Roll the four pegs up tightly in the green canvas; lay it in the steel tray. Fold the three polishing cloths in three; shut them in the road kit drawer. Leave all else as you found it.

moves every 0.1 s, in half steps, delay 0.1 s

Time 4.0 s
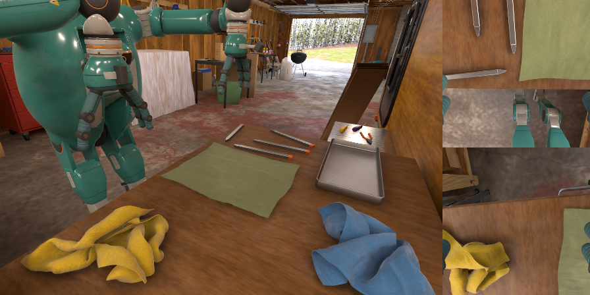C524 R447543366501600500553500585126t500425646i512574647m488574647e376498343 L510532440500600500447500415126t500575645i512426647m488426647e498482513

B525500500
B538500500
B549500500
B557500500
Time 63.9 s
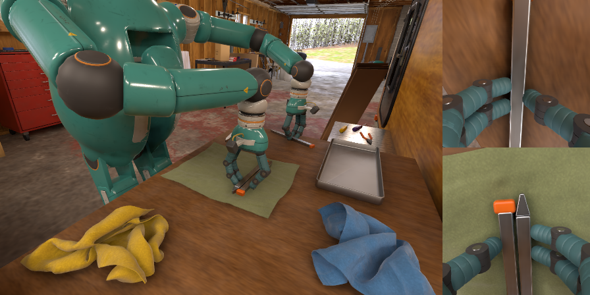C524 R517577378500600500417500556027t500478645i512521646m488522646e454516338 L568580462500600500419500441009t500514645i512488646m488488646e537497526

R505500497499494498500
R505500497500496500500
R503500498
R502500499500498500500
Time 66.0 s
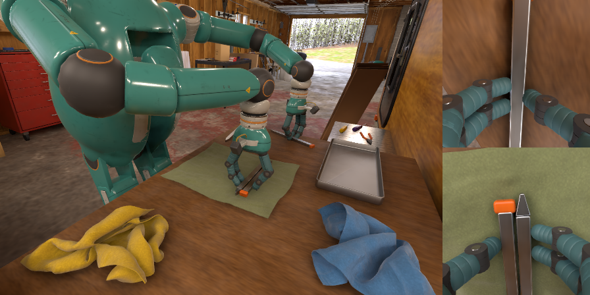C524 R518577377500600500414500552030t500476645i512523646m488523646e455515338 L568580462500600500419500441009t500514645i512488646m488488646e537497526

Rt500496500
Rt500497500
hold
hold
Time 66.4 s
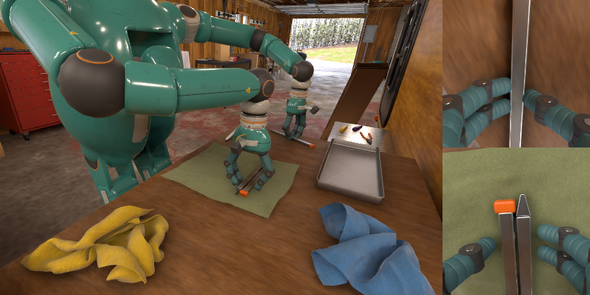C524 R518577377500600500414500552041t500470645i512529646m488529647e455515338 L568580462500600500419500441009t500514645i512488646m488488646e537497526

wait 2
R500490500 L500490500
R499480498 L499478498
R498472497 L499470498
R497470495t500504500i500496500m500496500 L498468497
R496474493t500505500i500495500m500495500 L497470495500502500500
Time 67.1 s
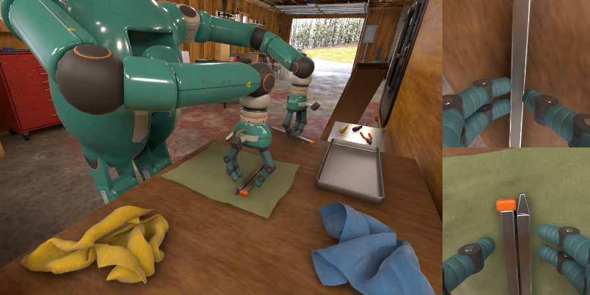C524 R518574377500600500414500552042t500470645i512529646m488529647e455513337 L568576462500600500419500441009t500514645i512488646m488488646e537495526

R494480490t500505500m500495500 L495476492500504500500
R489482479i500498500m500498500 L489480483500508500500
R484484467t500507498i500495499m500495499 L484484475500512500500
R477486455t500502500i500498500m500498500 L478486464500518500500
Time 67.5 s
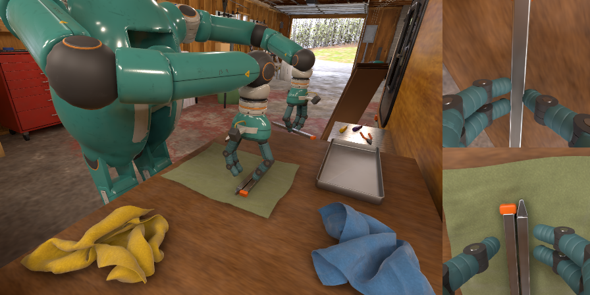C524 R517569374500600500414500552032t500476645i512524646m488524646e453511334 L566570460500600500418500443009t500514645i512488646m488488646e538493526

R472488447t500499500i500499500m500499500 L473484456500524500500
R469490439t500497501i500501501 L468486449500528500500
R469490435m500501500 L463488445500532500500
R469490432 L462488439500534500500
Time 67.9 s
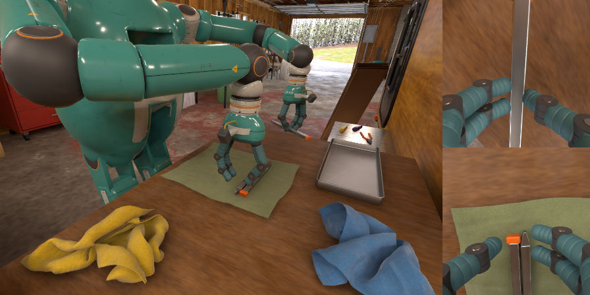C524 R511566363500600500414500552028t500477645i512522646m488522646e445509327 L561567450500600500409500458009t500514645i512488646m488488646e540494520

R469492435 L461490437500534500500
R469494439 L459492434500536500500
R475492445 L459492434500536500500
R480494453 L460494435500532500500
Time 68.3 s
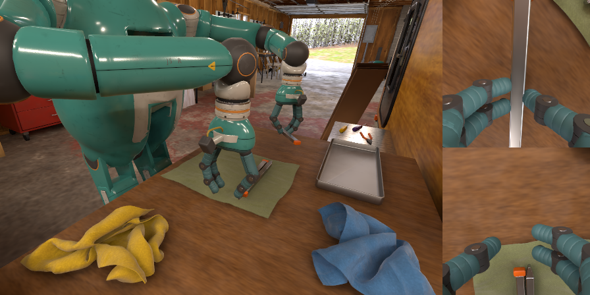C524 R504564348500600500414500552030t500476645i512523647m488523646e435506320 L552565437500600500401500484009t500514645i512488646m488488646e543496510

R484496463 L462498439500530500500
R490496473 L458500436500530500500
R493496478 L457500430500530500500
R495496480 L454502425500532500500
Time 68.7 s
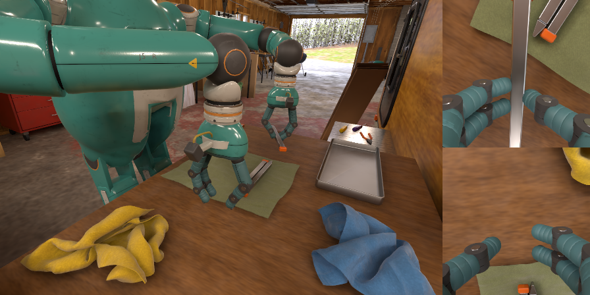C524 R501563340500600500414500552030t500476645i512523647m488523646e429504318 L545564424500600500400500505009t500514645i512488646m488488646e544498497

R496496482 L453502421498534501500
R497498483 L452504419498534501500
R497498483 L453506421500532500500
R498498485 L456506429499528498500
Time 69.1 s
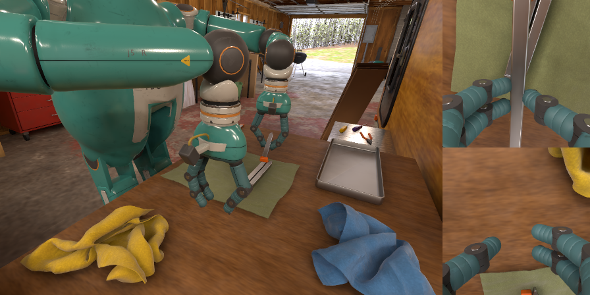C524 R500562336500600500414500552030t500476645i512523647m488523646e427503317 L533565405499600500405500533009t500514645i512488646m488488646e543500479

R498498489 L461506437499524498500
R499500494 L469508451500518500500
L480510468498510501500
R499500498 L488516481498504501500
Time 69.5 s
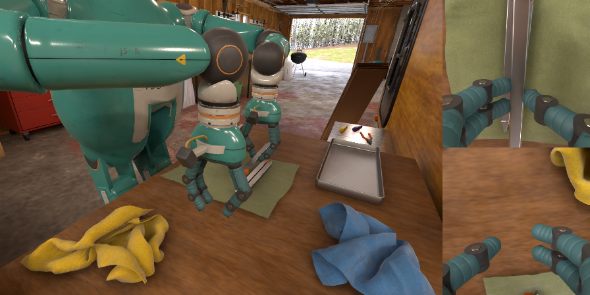C524 R499562333500600500414500552030t500476645i512523647m488523646e426503316 L525566392500600500412500548009t500514645i512488646m488488646e538501464

L493520488
L496522493
L498520497
L500512500
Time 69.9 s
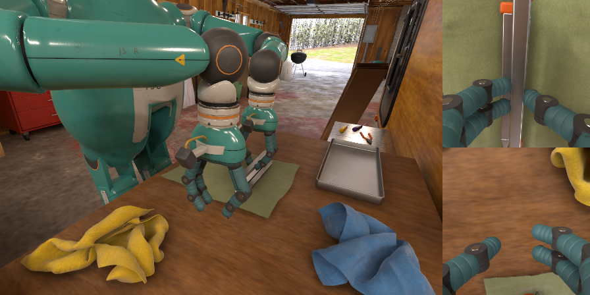C524 R499562333500600500414500552030t500476645i512523647m488523646e426503316 L523571388500600500414500551009t500514645i512488646m488488646e537503461

L500504500
hold
hold
L498502501
L498504501500502500500
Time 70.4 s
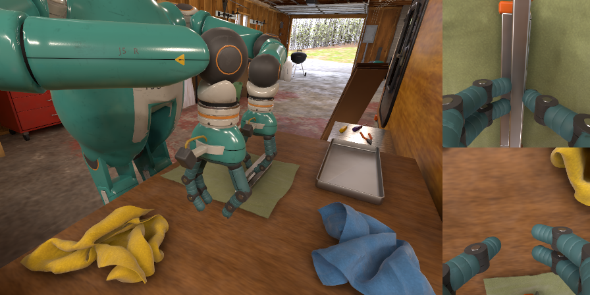C524 R499562333500600500414500552030t500476645i512523647m488523646e426503316 L523572388500600500414500551009t500514645i512488646m488488646e536504461

L498506501
L498506501500502500500
L498504501
hold
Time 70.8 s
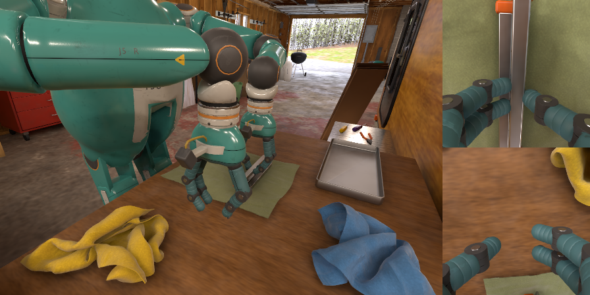C524 R499562333500600500414500552030t500476645i512523647m488523646e426503316 L522574388500600500415500552009t500514645i512488646m488488646e536505461

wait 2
L500502500
hold
L500504500
L500504500
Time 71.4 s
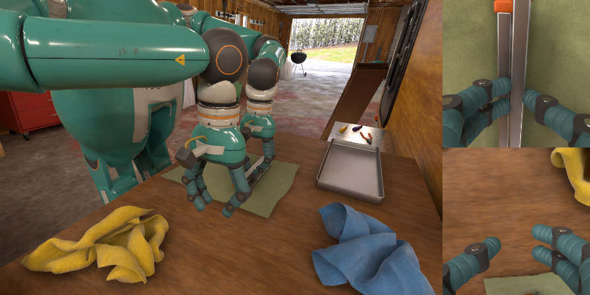C524 R499562333500600500414500552030t500476645i512523647m488523646e426503316 L522574388500600500415500552009t500514645i512488646m488488646e536505461

L500506500
L500506500
L500506500
L500506500
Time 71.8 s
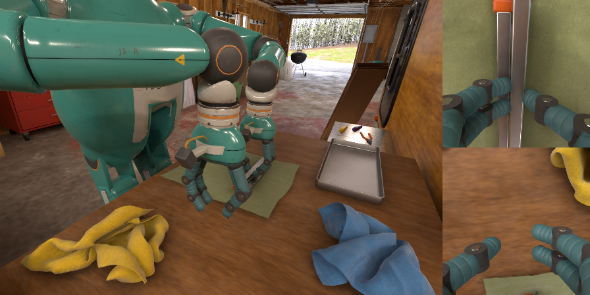C524 R499562333500600500414500552030t500476645i512523647m488523646e426503316 L522575388500600500415500552009t500514645i512488646m488488646e536506461

L500506500
hold
L500502500
L500500500
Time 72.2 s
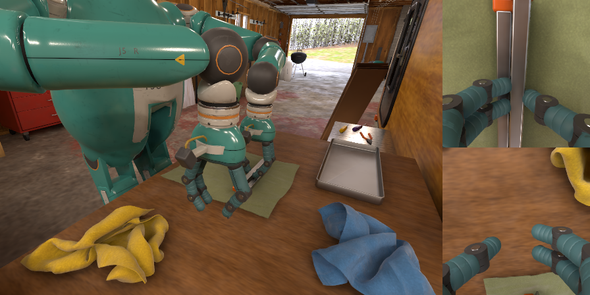C524 R499562333500600500414500552030t500476645i512523647m488523646e426503316 L522576388500600500415500552009t500514645i512488646m488488646e536506461

hold
hold
hold
hold
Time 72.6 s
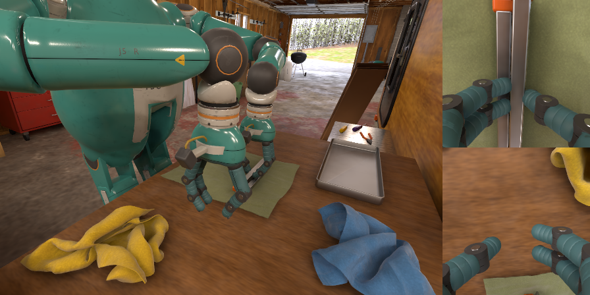C524 R499562333500600500414500552030t500476645i512523647m488523646e426503316 L522576388500600500415500552009t500514645i512488646m488488646e536506461

hold
L500498500
Lt500489496i500508497m500508497
L500498500t500496499i500503499m500503499
L500498500t500501500i500499500m500499500
Lt500502500i500498500m500498500
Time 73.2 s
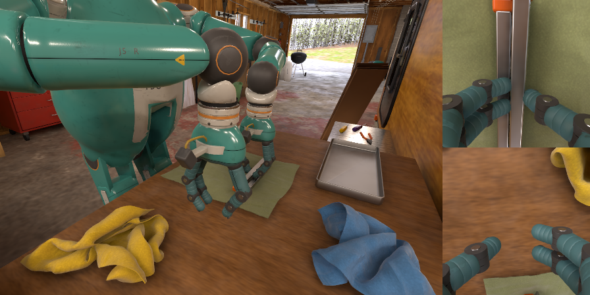C524 R499562333500600500414500552030t500476645i512523647m488523646e426503316 L522576388500600500415500552010t500515645i512488646m488488646e536506461

Lt500503500i500497500m500497500
Lt500504500i500496500m500496500
Lt500505500i500494500m500493500
Lt500503500i500495500
Lt500502500i500496500
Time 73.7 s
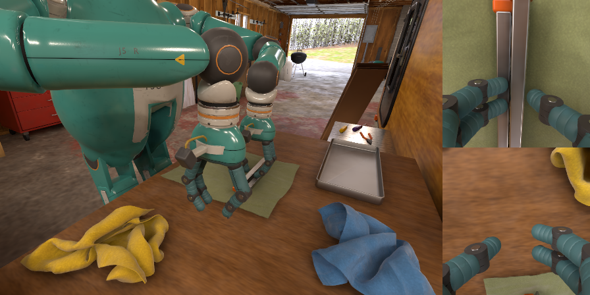C524 R499562333500600500414500552030t500476645i512523647m488523646e426503316 L522576388500600500415500552020t500520645i512483647m488483646e536506461

hold
hold
L500498500
hold
hold
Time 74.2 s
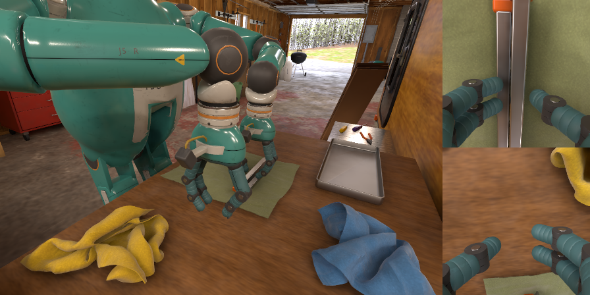C524 R499562333500600500414500552030t500476645i512523647m488523646e426503316 L522576388500600500415500552025t500522645i512479647m488479646e536506461

hold
L500492500t500502500i500498500m500498500
L501484502500498500500
L499476503502496499500
L499474503502496499500
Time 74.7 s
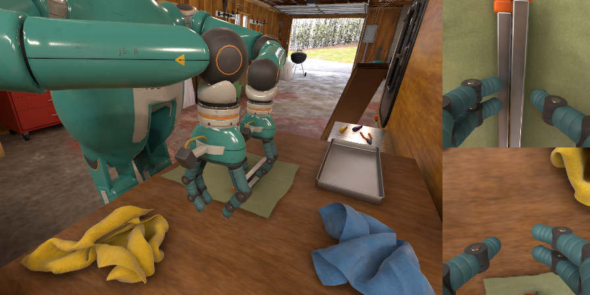C524 R499562333500600500414500552030t500476645i512523647m488523646e426503316 L522574388500600500414500552028t500523645i512478647m488478646e536505461

L501478502500496500500
L499482503500494500500
L499486506500492500500
L501490509500490500500
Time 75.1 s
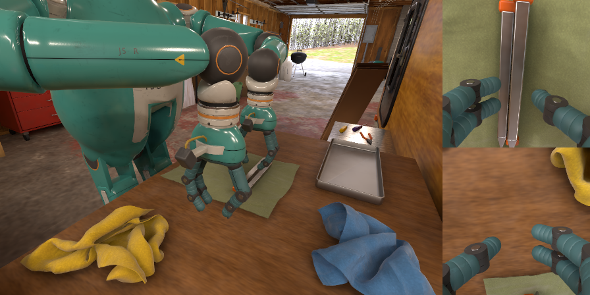C524 R499562333500600500414500552030t500476645i512523647m488523646e426503316 L522569389500600500412500548029t500524645i512477647m488477646e537502462

L503494512500488500500
L504494514500486500500
L503492517500484500500
L502492522500482500500
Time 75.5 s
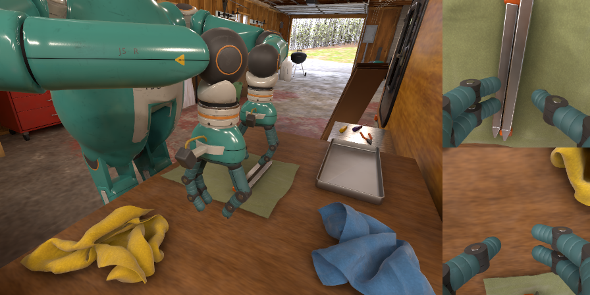C524 R499562333500600500414500552030t500476645i512523647m488523646e426503316 L523568391500600500409500542029t500524645i512477647m488477646e538502464

L504494526500478500500
L504494526500476500500
L504494528500476500500
L504494533500474500500
